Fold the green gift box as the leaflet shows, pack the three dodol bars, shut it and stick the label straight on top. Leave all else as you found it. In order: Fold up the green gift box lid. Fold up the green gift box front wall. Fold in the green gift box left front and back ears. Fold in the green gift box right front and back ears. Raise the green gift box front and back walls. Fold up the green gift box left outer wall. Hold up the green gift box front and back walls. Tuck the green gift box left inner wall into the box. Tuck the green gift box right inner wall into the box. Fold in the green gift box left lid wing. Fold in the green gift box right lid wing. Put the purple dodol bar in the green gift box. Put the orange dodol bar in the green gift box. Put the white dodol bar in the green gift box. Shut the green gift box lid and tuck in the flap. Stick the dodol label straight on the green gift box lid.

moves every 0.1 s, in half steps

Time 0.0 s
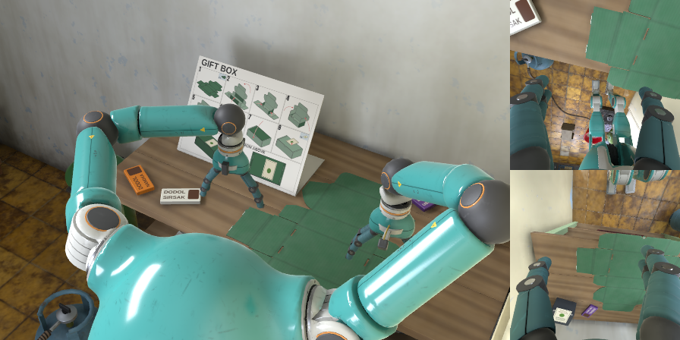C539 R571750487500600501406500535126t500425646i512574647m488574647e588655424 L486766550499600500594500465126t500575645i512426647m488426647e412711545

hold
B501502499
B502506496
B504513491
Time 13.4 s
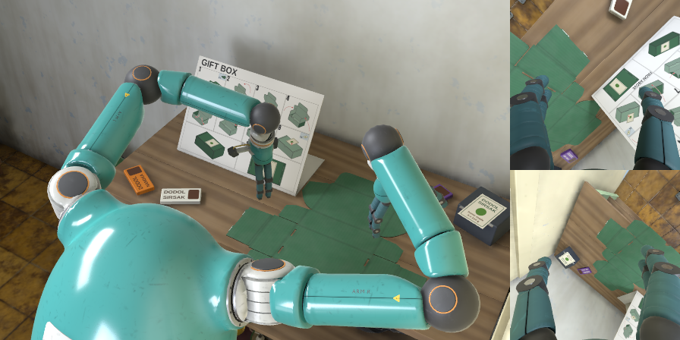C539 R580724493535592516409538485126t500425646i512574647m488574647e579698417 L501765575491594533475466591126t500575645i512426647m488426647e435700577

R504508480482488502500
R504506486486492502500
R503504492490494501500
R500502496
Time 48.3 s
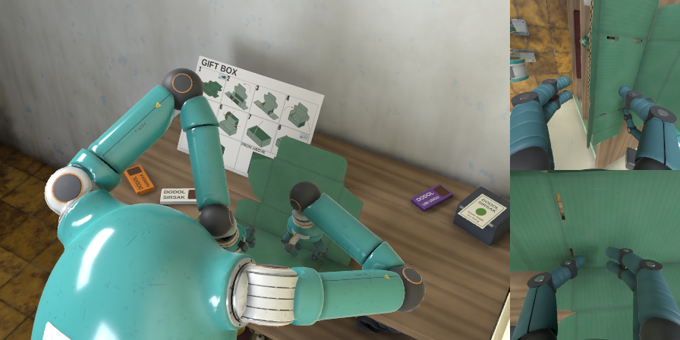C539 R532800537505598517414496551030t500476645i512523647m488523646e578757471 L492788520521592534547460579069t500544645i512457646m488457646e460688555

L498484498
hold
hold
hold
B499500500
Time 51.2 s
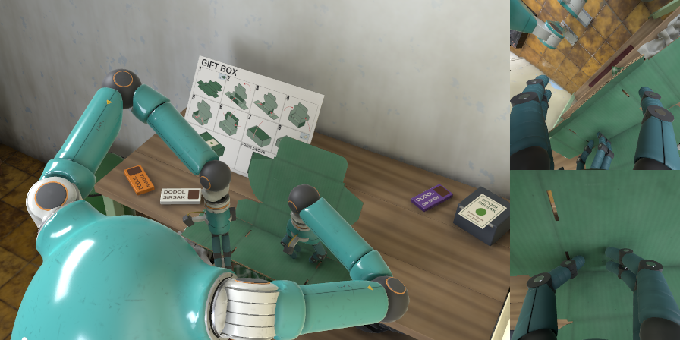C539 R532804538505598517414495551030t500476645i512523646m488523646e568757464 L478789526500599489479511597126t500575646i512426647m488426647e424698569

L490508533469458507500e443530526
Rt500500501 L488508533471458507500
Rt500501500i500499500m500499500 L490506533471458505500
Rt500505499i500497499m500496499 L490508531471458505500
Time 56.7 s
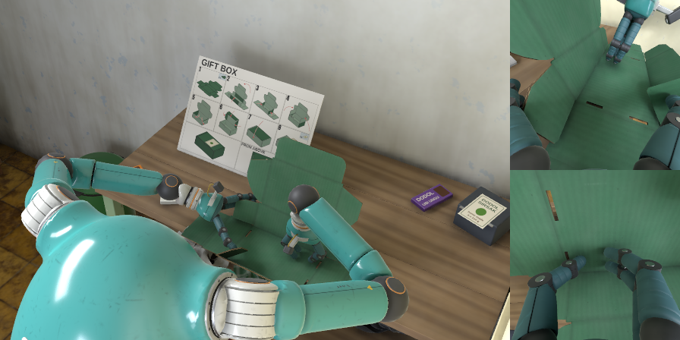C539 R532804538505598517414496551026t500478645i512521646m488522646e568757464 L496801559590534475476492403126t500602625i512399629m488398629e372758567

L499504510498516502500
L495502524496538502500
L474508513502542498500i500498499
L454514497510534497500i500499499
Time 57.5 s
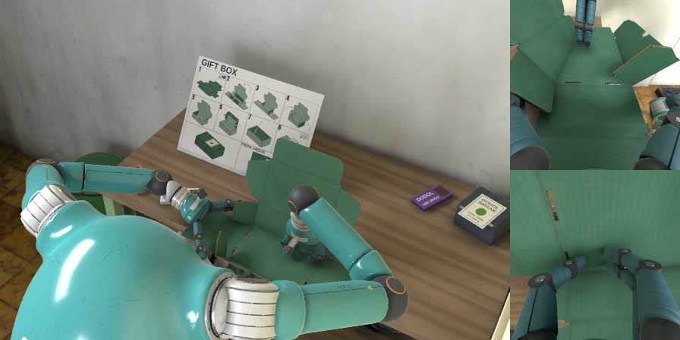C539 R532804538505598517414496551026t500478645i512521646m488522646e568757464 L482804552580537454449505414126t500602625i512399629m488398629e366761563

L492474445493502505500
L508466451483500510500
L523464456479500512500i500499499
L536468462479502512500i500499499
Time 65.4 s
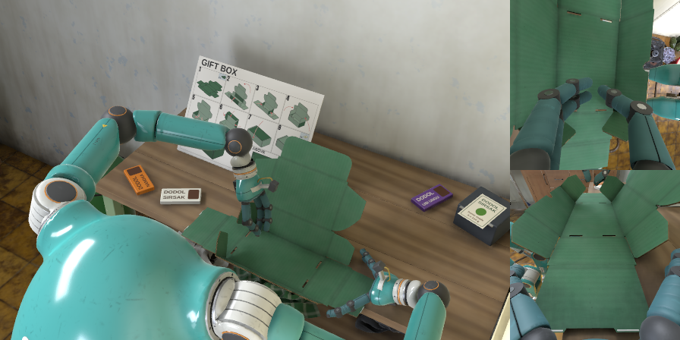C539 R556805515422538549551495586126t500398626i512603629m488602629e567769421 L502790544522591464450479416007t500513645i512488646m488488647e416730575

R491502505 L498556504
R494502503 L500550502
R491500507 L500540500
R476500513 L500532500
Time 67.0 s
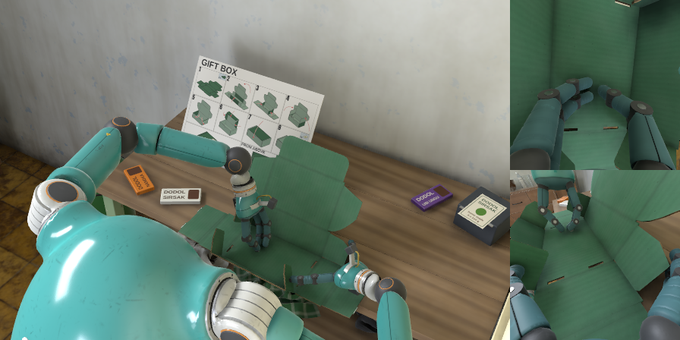C539 R543801529441535573579509560126t500398625i512601629m488602629e565771414 L502803545522591464450479416006t500513645i512488646m488490645e417737575

R514498516498462504500 Lm500491504
R522500504500452500500
R522506482505454494500 Lm500491504
R513514455513470487500 Lm500490504
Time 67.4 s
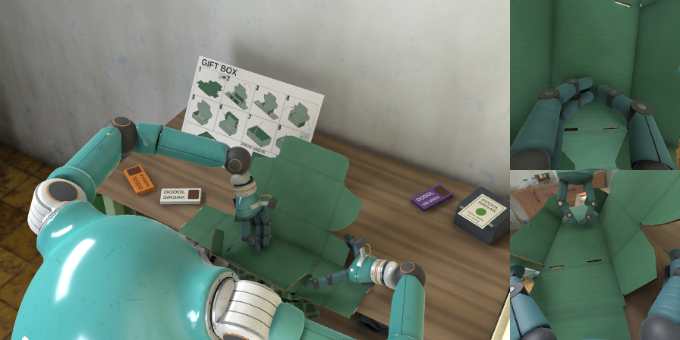C539 R546801529421535551557508582126t500398626i512601629m488602629e567771429 L502803545522591464450479416006t500513645i512488646m488491646e417736575

R497520437518486482500 Lm500489504
R479510437514496485500e498488427
R464490448 Lm500488504
R456474463494500503500i500502499
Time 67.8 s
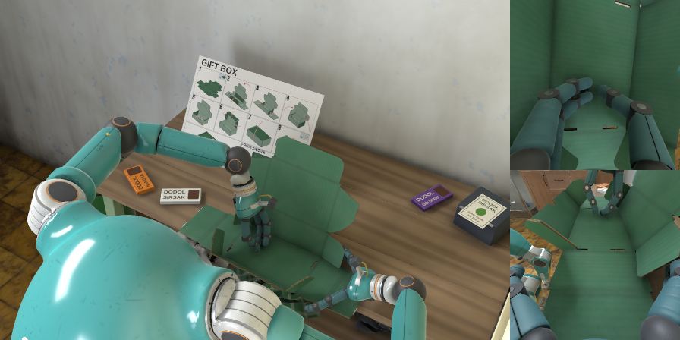C539 R542803516422538550552495585126t500398626i512601629m488602629e566769416 L502803545522591464450479416007t500513645i512488646m488490646e417736575

R452466479485500508500
R452462497481498512500i500501499 Lm500488504
R452468513478498514500
R455480527483500510500 Lm500488504
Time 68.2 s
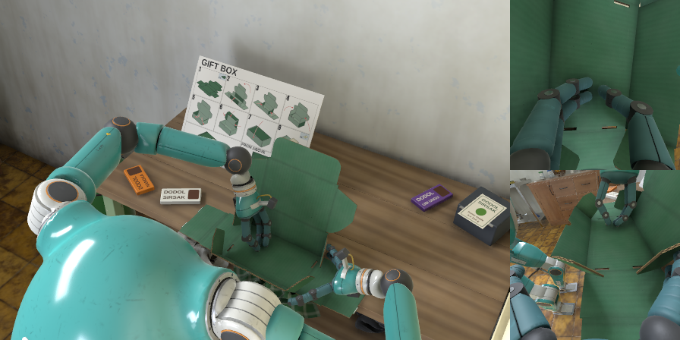C539 R532795515419537545552511585126t500398626i512604627m488602629e568766415 L502803545522591464450479416007t500513645i512488646m488489646e417736575

R460494534487500507500i500499501
R475500527493498505500 Lm500488504
R494502513498498502500i500499501 Lm500488504
R520504484504498496500
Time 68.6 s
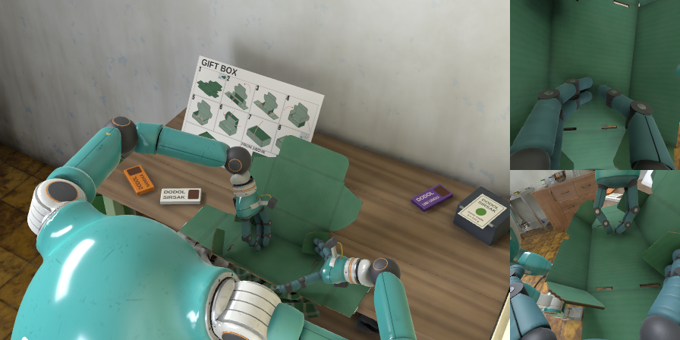C539 R526794520417537543551518584126t500398625i512604628m488602629e569767420 L502803545522591464450479416007t500513645i512488646m488488646e417736575

R538508462513500493500
R550518467519500490500i500498501 Lm500488504
R554528488521498488500i500499501
R549532512517500490500i500500499e497512510
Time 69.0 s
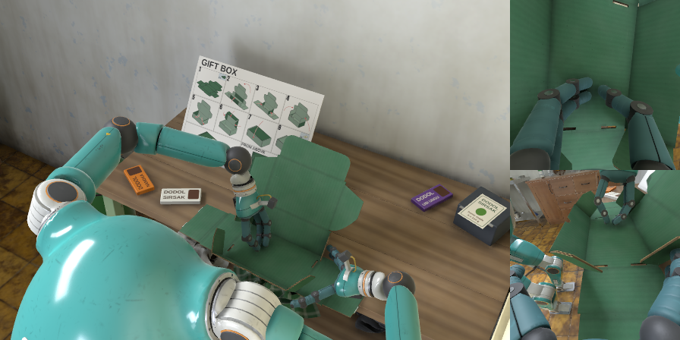C539 R536798514420537547552503586126t500398626i512601629m488602629e567767414 L502803545522591464450480416008t500513645i512488646m488488647e417736575

R543532527511500493500i500501499
R538530534507500495500
R534526534504500496500
R522516523504500498500
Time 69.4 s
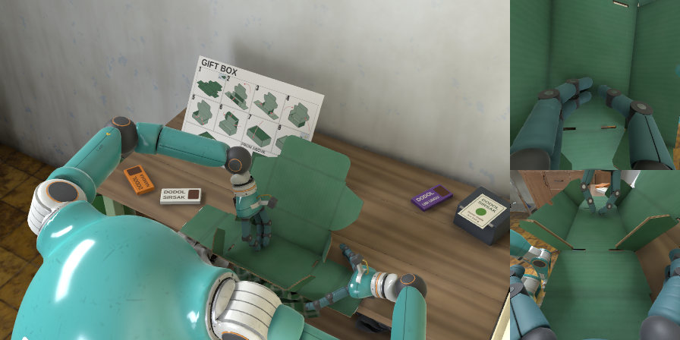C539 R545805520421537549551496586126t500398626i512601629m488602629e567771421 L502803545522591464450480416008t500513645i512488646m488487647e417736575

R509506509
R502502502
hold
Lm500490504
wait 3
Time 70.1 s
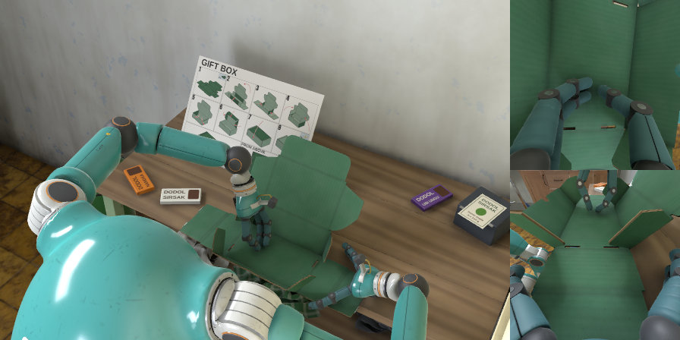C539 R546805521421537549551495586126t500398626i512601629m488602629e566772423 L502803545523591465450480416008t500513645i512488646m488487647e417736575

Lm500491503
R502500502
hold
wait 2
R485500508500504500500 L498512500m500492503
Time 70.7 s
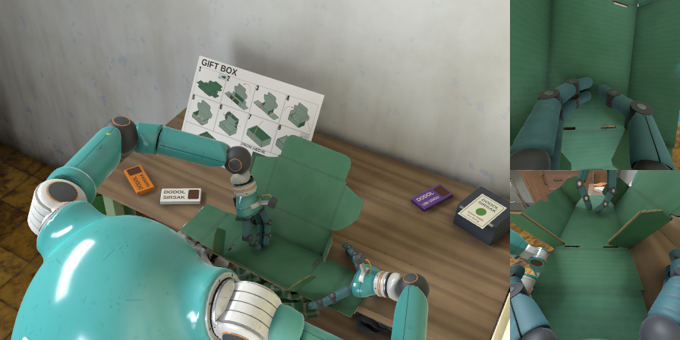C539 R546805521421537549551495586126t500398626i512601629m488602629e566772423 L502803545523591465449480416008t500513645i512488646m488487647e417736575

R468500517500506500500 L498514500
R464500520500504500500 Lm500492503
R466500518500504500500
R470500519
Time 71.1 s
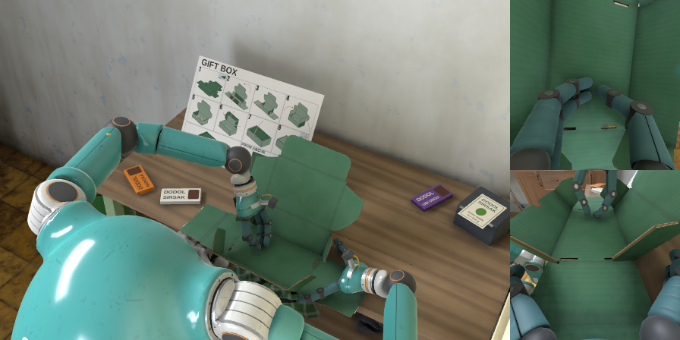C539 R539805525423537552555495584126t500398626i512601629m488602629e565773423 L503803545523591465449480416007t500513645i512488646m488488647e417736575

R472500517
R474500517
R476500515
R485498510 Lm500491503
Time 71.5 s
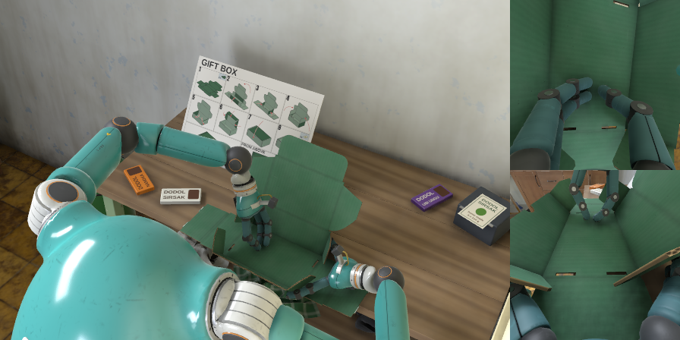C539 R533805529424537553555495583126t500398625i512602629m488602629e564775425 L503803545523591465449480416007t500513645i512488646m488488646e417736575

hold
R496500504i500501499
hold
Rm500495503
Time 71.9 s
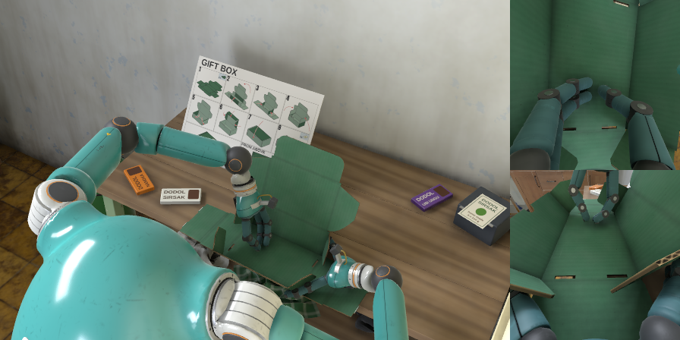C539 R533805529424537553555495583126t500398625i512602629m488602629e564775425 L503803545523591465450480416007t500513645i512488646m488488646e417736575

R498496500494500497500i500500501m500487508 L498514498
R500492498491500495500i500500501 L498516498
R498486496490498499500i500499501m500488508 Lm500490504
R497482494489498505500m500490507
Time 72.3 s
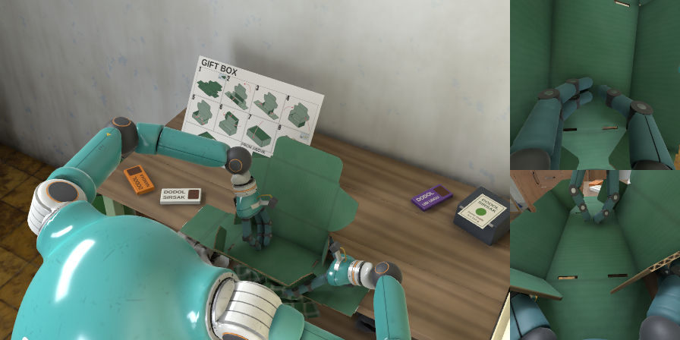C539 R533804529424541551555498583126t500398625i512604628m488590637e566773425 L503803545523591465450480416007t500513645i512488646m488489645e417737575

R499480494489498507500m500487509 Lm500489505
R500480496489498505500m500493504
R502480496491500505500t500503503i500498502m500498501e512480501
R502482496493500505500t500507505i500496503m500499499 Lm500487506
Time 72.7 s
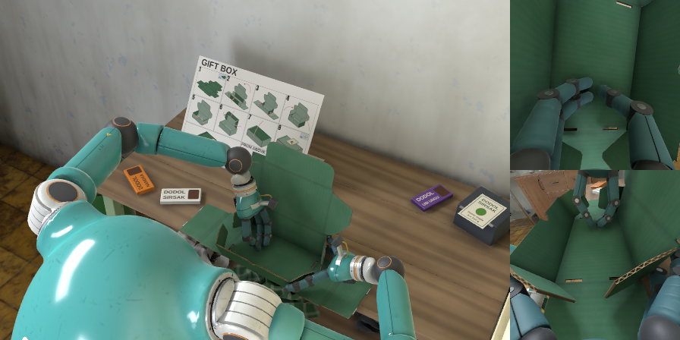C539 R533800527422541548555507583126t500398626i512602629m488583642e568770425 L503804545523591465450480416006t500513645i512488646m488490645e417737575

R502486498494500503500t500509506i500494504m500498500 Lm500486506
R502488500m500496501
R504488500496500502500t500505504i500495503m500493504 Lm500485506
R504490500m500492504
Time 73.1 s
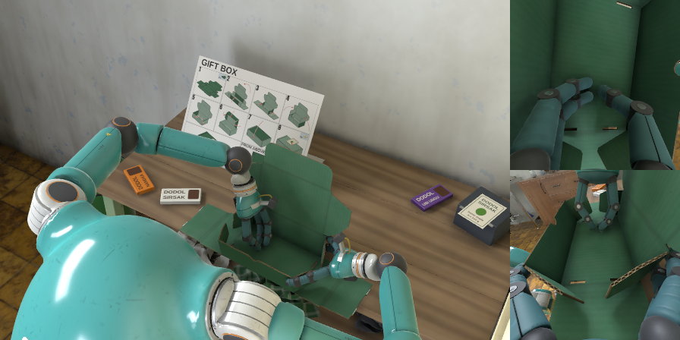C539 R533797527421541546555511583126t500406631i512595634m488583641e569768426 L503803545523591465450480416006t500513645i512488646m488490646e417737575

R504496500498500502500i500497502 Lm500484506
R502498500t500502502i500497502m500493503
R500500500t500502502i500497502 Lm500483506
Rm500494503
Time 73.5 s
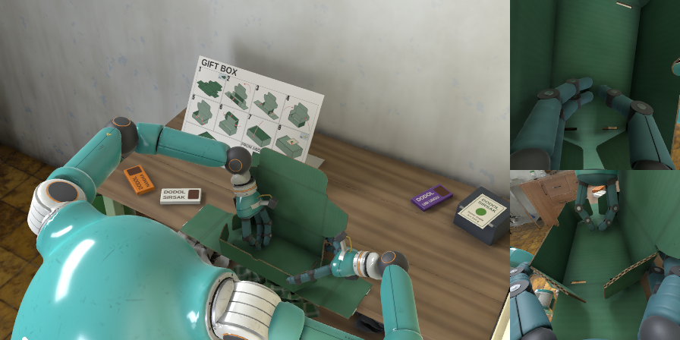C539 R534796527421540546555512583126t500407633i512592636m488579643e569767426 L503803545523591465450480416006t500513645i512488646m488490646e417737575

Rt500503502i500497501 Lm500482506
Rt500505504i500495502m500492504
Ri500495502m500492504 Lm500481506
Rt500505503
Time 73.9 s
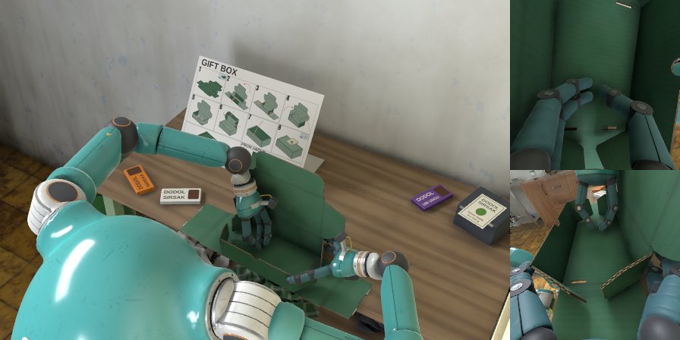C539 R534796527421540546555512583126t500409634i512587638m488577645e569767426 L503803545523591465450480416006t500513645i512488646m488490646e417736575

Rt500505503i500497501m500491504 Lm500480506
Ri500497501m500490504
Lm500479506
hold
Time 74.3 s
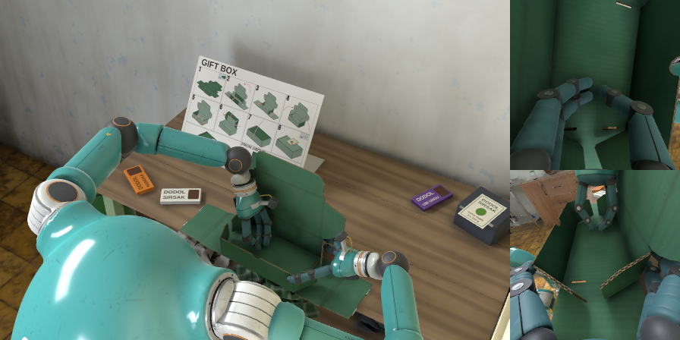C539 R534796527421540546555512583126t500411636i512584639m488576645e569767426 L502803545522591465450480416006t500513645i512488646m488490646e417736575

Rm500490504 Lm500479506
Lm500478506
hold
Rm500490504
Lm500477506
Ri500499501m500489504
hold
Lm500477506
Rt500503502m500489504
Rm500488504 Lm500476506
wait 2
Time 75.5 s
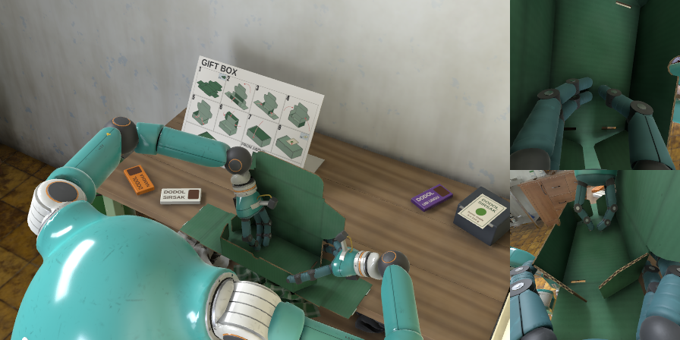C539 R534796527421541546555512583126t500411636i512583640m488574646e569767426 L502803545522591465450480416007t500513645i512488646m488489646e417736575

Rt500504503i500499501m500488504 Lm500475506
hold
Rm500487505
Rt500505503i500498501m500486504
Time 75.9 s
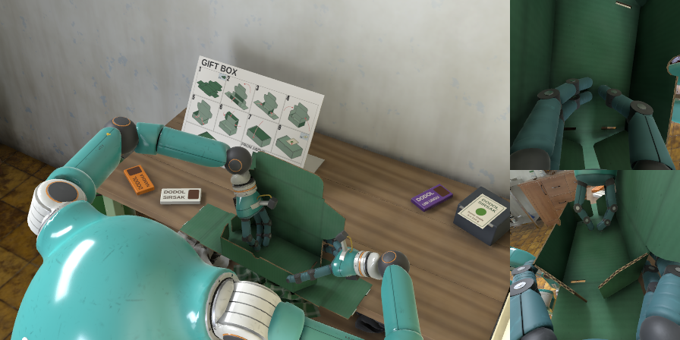C539 R534796527421541546555512583126t500412637i512582641m488574647e569767426 L502803545522591465450480416007t500513645i512488646m488489646e417736575

Ri500498501 Lm500475506
Rt500505503m500486504
Ri500498501 Lm500474506
Rt500505503
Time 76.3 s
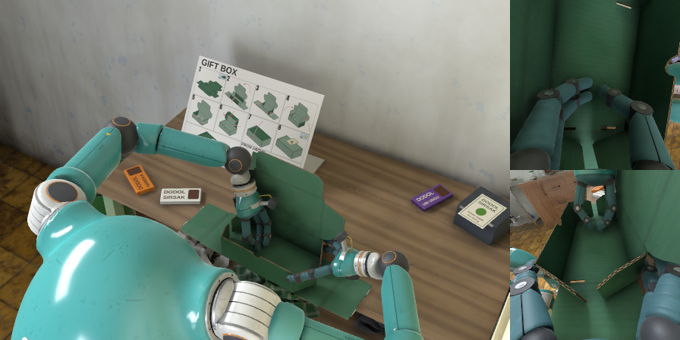C539 R534796527421541546555512583126t500413638i512580642m488572647e569767426 L502803545522591465450480416007t500513645i512488646m488489646e417736575

Rm500487503
Rt500505503i500498501m500486503
Rt500505503
Rt500506503i500498502 Lm500473506
